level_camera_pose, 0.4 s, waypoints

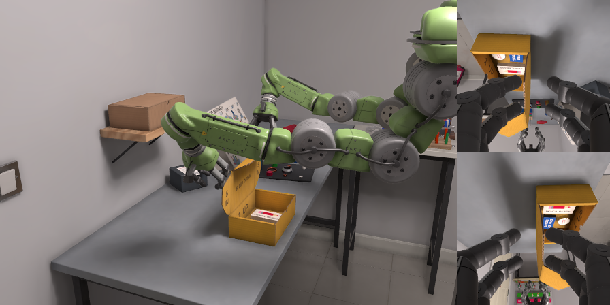R 105 437 1445, -24 80 -55, 92 0 -40, 28, tips 18 -22 146, 18 21 146, -18 22 146, -18 -22 146. L -54 436 1085, 24 80 55, -92 0 40, 28, tips 18 22 146, 18 -22 146, -18 -22 146, -18 22 146. Base. Camera 1525, -1 31 95, 100 2 0
R526609611476580445592500460028t500500500i500500500m500500500r500500500 L486609521524580555408500540028t500500500i500500500m500500500r500500500 B500500500

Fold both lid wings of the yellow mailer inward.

R526622602476580445592500460028 L494622530524580555408500540028i500501500m500501500r500501500
